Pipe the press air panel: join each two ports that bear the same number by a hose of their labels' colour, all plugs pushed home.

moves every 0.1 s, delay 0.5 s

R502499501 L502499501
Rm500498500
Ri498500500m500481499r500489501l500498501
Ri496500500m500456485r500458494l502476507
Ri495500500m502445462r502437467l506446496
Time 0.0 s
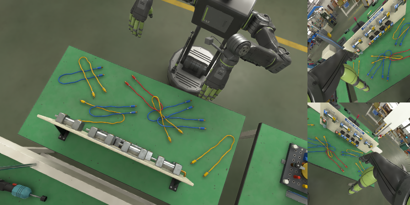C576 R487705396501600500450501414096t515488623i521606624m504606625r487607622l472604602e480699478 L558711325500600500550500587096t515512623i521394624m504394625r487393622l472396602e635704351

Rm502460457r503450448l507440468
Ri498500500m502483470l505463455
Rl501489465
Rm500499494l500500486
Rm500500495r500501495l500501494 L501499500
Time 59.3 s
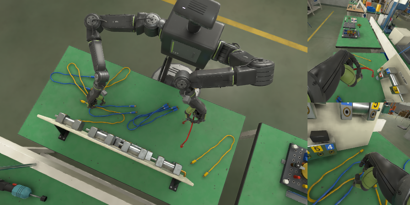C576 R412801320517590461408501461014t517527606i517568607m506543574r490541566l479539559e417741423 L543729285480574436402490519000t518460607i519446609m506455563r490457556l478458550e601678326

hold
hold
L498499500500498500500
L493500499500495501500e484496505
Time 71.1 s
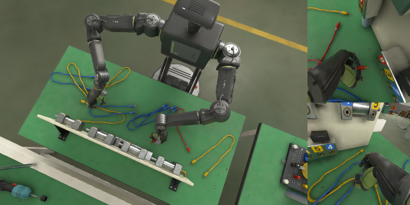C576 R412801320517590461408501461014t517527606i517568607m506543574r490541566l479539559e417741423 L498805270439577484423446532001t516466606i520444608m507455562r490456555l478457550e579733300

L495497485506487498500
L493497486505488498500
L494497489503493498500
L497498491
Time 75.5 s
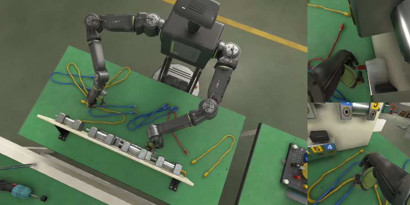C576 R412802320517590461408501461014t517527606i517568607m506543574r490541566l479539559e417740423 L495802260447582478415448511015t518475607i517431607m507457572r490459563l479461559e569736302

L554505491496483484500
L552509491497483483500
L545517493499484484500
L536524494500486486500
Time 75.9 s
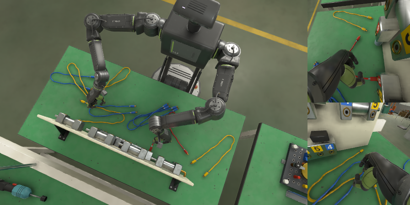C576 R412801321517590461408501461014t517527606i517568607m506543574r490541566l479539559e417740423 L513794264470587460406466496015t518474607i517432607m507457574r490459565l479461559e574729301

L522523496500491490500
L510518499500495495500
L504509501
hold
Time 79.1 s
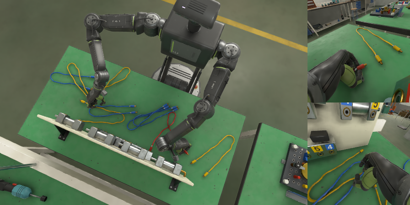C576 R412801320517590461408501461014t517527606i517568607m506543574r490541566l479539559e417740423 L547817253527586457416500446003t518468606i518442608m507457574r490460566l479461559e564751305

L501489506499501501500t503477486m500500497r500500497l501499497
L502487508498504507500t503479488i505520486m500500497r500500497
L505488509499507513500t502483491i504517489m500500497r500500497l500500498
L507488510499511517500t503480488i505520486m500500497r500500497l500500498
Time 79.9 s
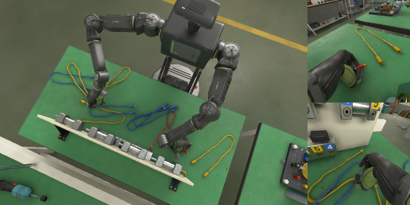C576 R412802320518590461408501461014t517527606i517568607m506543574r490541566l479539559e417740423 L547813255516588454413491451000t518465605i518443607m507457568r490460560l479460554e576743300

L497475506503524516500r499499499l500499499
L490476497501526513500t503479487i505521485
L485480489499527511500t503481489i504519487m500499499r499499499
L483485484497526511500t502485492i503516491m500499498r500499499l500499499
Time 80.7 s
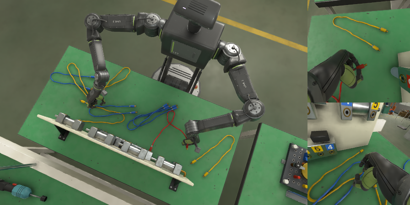C576 R412801320517590461408501461014t517527606i517568607m506543574r490541566l479539559e417741423 L543797261446580473417445505001t518465605i518443607m507455563r490458556l478458551e617729300

L497499496t503488494i501512493m499500500r500499499
Lt502490495i502511494r500499500
L501499500l500501501
Lm501500501
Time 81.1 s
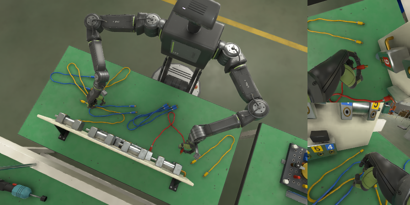C576 R412801320517590461408501461014t517527606i517568607m506543574r490541566l479539559e417741423 L537794255429569487430434528001t517465606i520443608m507455562r490457555l478457550e621732301

hold
hold
L499499493503500499500
L497498486506499497500
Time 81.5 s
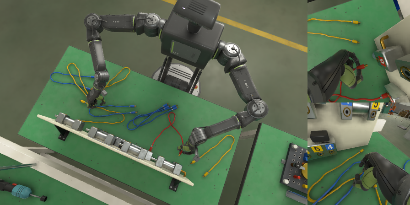C576 R412801320517590461408501461014t517527606i517568607m506543574r490541566l479539559e417741423 L536794254428568488432433529002t517466606i518443608m506455562r490457555l478458550e620732301

L495497483507499497500
L494497485506499497500
L497497492
hold
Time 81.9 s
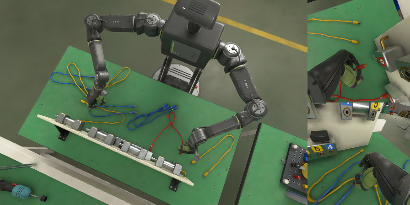C576 R412801320517590461408501461014t517527606i517568607m506543574r490541566l479539559e417741423 L535794252428569489431433528002t518466606i518443608m507455563r490456555l478458551e619732300

L502498500
hold
hold
L500499500
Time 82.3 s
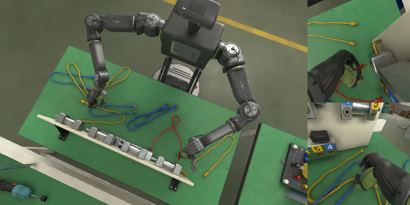C576 R412802320517590461408501461014t517527606i517568607m506543574r490541566l479539559e417741423 L533793246431573494428434521002t518466606i518443608m507455563r490456555l478458551e611733298

L499498499499501501500
L499497498
L499498496
L498499494
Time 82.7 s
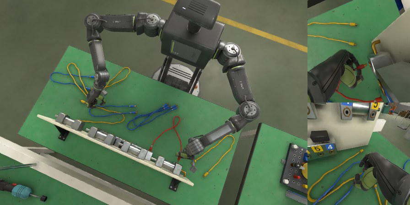C576 R412801320517590461408501461014t517527606i517568607m506543574r490541566l479539559e417741424 L533793246431572494428434521002t518466606i519443608m507455563r490456555l478458551e611732298

L498499494
L499499496
Lt503488494l501500500
Lt503485492i503514492
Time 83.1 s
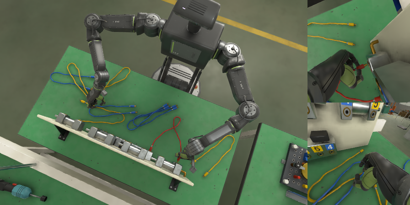C576 R412801320517590461408501461014t517527606i517568607m506543574r490541566l479539559e417741423 L532792245431572494429433523002t518466606i519443608m507455563r490456555l478458551e610733298

Lt504483490i504516490
Lt504480487i504519487
L501500498t505478486i505521485
L501501496500500500500t504477486
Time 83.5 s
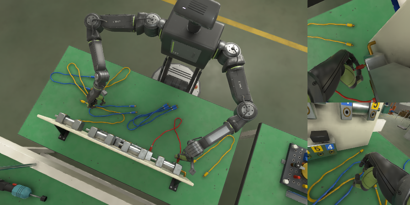C576 R412801321517590461408501461014t517527606i517568607m506543574r490541566l479539559e417741423 L532792244431572494429433522002t517465606i518443608m507455563r490456555l478458551e608733298

L501501495501499500500i505522485
L499500494501498499500
L498499493502498499500
L497498492502498499500
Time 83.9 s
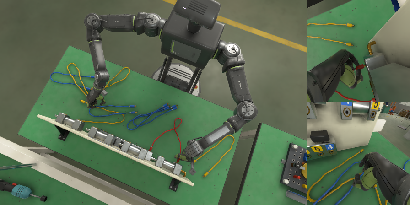C576 R412801320517590461408501461014t517527606i517568607m506543574r490541566l479539559e417741423 L532793243431572494429433522001t517465605i519443607m507455563r490456555l478458551e608733298

L496498491501497500500
L495497491501498500500
L495497490501498500500
L494497490
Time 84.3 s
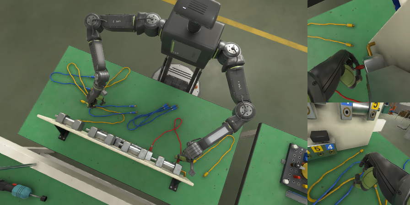C576 R412801321517590461408501461014t517527606i517568607m506543574r490541566l479539559e417741423 L532793242432573494427434519000t514464605i519443607m507455563r490456555l478458551e605734298

hold
hold
L496494494500499500500
L497492496501498500500
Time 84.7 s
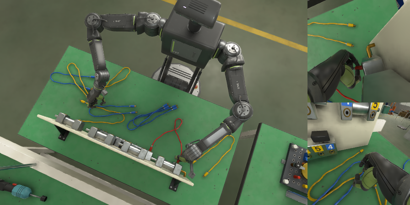C576 R413801321517590461408501461014t517527606i517568607m506543574r490541566l479539559e417741423 L532793241433574493426434515000t512463604i518443607m507455563r490456555l478458551e602734297

L496492496
L496493495
L496493493
L496493491
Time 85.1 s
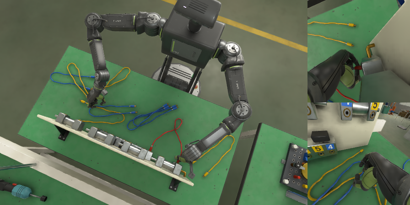C576 R413801321517590461408501461014t517527606i517568607m506543574r490541566l479539559e417741423 L531793241433574493426435514000t512463605i518443607m507455563r490456555l478458551e601734297

L495495491
L495496492
hold
hold
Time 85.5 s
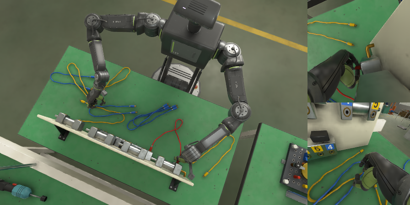C576 R412801320517590461408501461014t517527606i517568607m506543574r490541566l479539559e417741423 L531793241434575493425435511000t512463605i518442608m507455563r490456555l478458551e600733297

L498497497497504502500
L501497502494507503500
L501497504494507503500
L501497505496505502500
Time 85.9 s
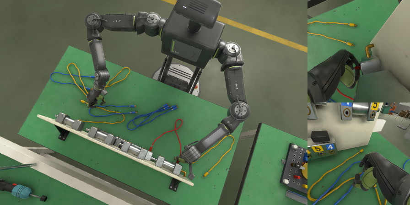C576 R412801321517590461408501461014t517527606i517568607m506543574r490541566l479539559e417741423 L531793240434575493425435511000t512463605i518442608m507455563r490456555l478458551e600734297

L501497504
hold
hold
L501497503
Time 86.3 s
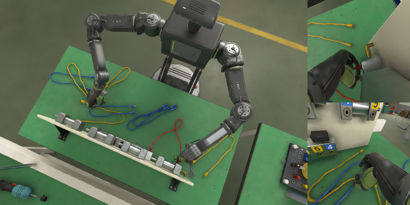C576 R412802320517590461408501461014t517527606i517568607m506543574r490541566l479539559e417741423 L531793241431572493428434520000t515464605i518443608m507455563r490456555l478458551e605733298

Lt503483490i504518488
L501498502t500494497i501507497
L501499501t500501500i500499500
L500500501t500503500i500497500
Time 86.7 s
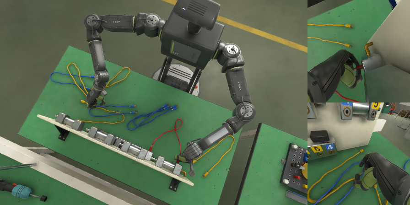C576 R412802320517590461408501461014t517527606i517568607m506543574r490541566l479539559e417741424 L531793241431572493429434523000t516464605i518443608m507455563r490456555l478458551e607733298

L501500501t501505499i500496499
L504497502t501510501i499491499m500501505r500502504l500502504
L509492504501500500500t501507501i499491499m500502507l500501503
L517484510501500499500t501503501i499495500m499502507r500502507l501502505e515488503
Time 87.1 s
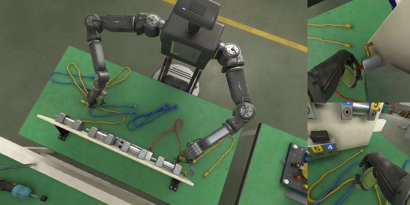C576 R412801320517590461408501461014t517527606i517568607m506543574r490541566l479539559e417741424 L531793241431572493429434523002t515465606i518441609m507455563r490456555l478458551e607733298

L523478517502500499500m499500506r500501504l501501503
L525479526501500500500i500501500r500500504
L521485531499500501500m500500503r500500502l500500502
L515491525r500500502
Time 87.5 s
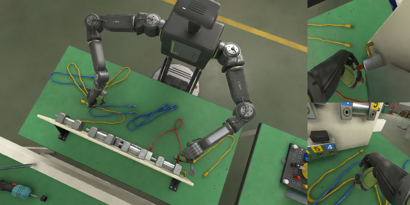C576 R412801320517590461408501461014t517527606i517568607m506543574r490541566l479539559e417741424 L532791242431572494429434523015t516474606i517433608m507456567r490458559l478460553e608733298

L509496516r500500502l500500502
L503499508
L501500503r500501501l500500502
hold
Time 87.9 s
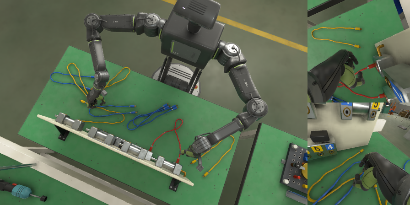C576 R412801320518590461408501461014t517527606i517568607m506543574r490541566l479539559e417741424 L542784252431572494429434522015t517474607i517432608m506456573r490459564l479461557e621728302

hold
Ll501500500 B500499500
B500492500
B500480501
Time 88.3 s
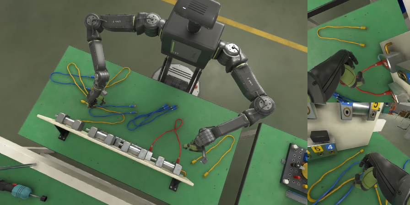C576 R412801320517590461408501461014t517527606i517568607m506543574r490541566l479539559e417741423 L544783256431572494429434523014t517474607i517432608m506457574r490459566l478461559e625727303

B499466501
B499455501
B499449501
B499449501
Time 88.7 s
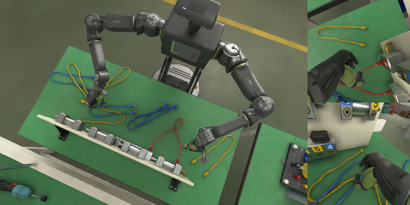C576 R412801321517591461408501461014t517527606i517568607m506543574r490541566l479539559e416741424 L543783257431572494429433522014t517474607i517432608m506457574r490460566l479461560e624727303

B499455501
B499465501
B499478501
hold
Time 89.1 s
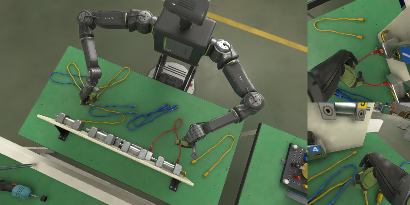C576 R395802328518590461408501460014t517527606i517568607m506543574r490541566l479539559e400741431 L527783264431572494429434522014t517474607i517432608m506457574r490460566l479461560e608727311

hold
hold
hold
hold
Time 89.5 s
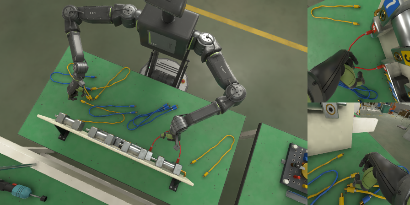C576 R380802334518590461408501460014t517527606i517568607m506543574r490541566l479539559e385741437 L512783271431572493428434522014t517474607i517432608m506457574r490460566l479461560e594727318

hold
hold
hold
hold
